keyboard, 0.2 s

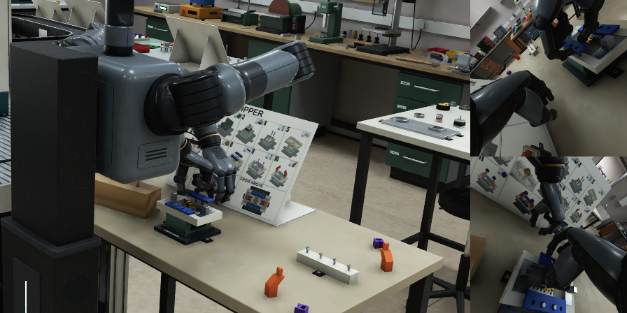R -54 649 1741, 3 100 -4, 81 0 59, 8, tips 17 29 108, 25 61 109, 6 45 64, -13 42 57. L 1 689 1852, 0 100 0, -66 0 75, 19, tips 17 -29 123, 25 -64 125, 6 -64 125, -13 -41 67. Base. Camera 734, 2 29 96, 100 -8 0

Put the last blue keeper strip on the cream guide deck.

R> f2 x8
